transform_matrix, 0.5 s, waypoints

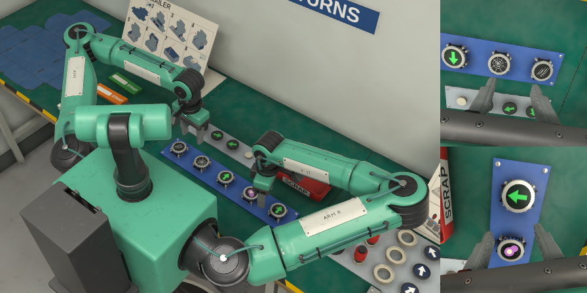R 409 -123 63, 0 0 -100, -96 -28 0, 61. L 415 159 132, 0 1 -100, 4 100 1, 53. Base. Camera -328 -562 1226, 52 42 -74, 62 -78 -2
right matrix: 0.280 -0.960 -0.003 0.409 -0.960 -0.280 0.002 -0.123 -0.002 0.002 -1.000 0.063; gripper: 0.061
left matrix: -0.999 0.035 0.000 0.415 0.035 0.999 0.009 0.159 0.000 0.009 -1.000 0.132; gripper: 0.053
base: 0.000 0.000 0.000

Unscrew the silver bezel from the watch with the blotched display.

right matrix: 0.354 -0.935 -0.002 0.410 -0.935 -0.354 -0.001 -0.074 0.000 0.002 -1.000 0.063
left matrix: -0.999 0.035 0.000 0.415 0.035 0.999 0.008 0.159 0.000 0.008 -1.000 0.133
